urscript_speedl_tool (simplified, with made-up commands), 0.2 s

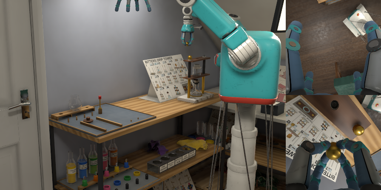R 291 260 2484, -1 100 0, -69 -1 -73, 20, tips 0 -16 123, 16 0 123, 0 17 123, -17 0 123. L -43 26 1673, 0 100 0, 25 0 97, 126, tips 0 73 123, 73 0 123, 0 -73 123, -73 0 123. Base. Camera 1493, 0 24 97, 100 0 0

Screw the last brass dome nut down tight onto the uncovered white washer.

right: speedl(in_tool([-0.003, 0.003, 0.001, 0.00, 0.00, 0.00]), a=5)
right: rq_move(246)
right: set_thumb([0.000, 0.000, 0.000])
right: set_index([0.000, 0.000, 0.000])
right: set_middle([0.000, 0.000, 0.000])
right: set_ring([0.000, 0.000, 0.000])
left: speedl(in_tool([0.000, 0.000, 0.000, 0.00, 0.00, 0.00]), a=5)
left: rq_move(0)
left: set_thumb([0.000, 0.000, 0.000])
left: set_index([0.000, 0.000, 0.000])
left: set_middle([0.000, 0.000, 0.000])
left: set_ring([0.000, 0.000, 0.000])
set_base([-0.032, 0.013, -0.35])
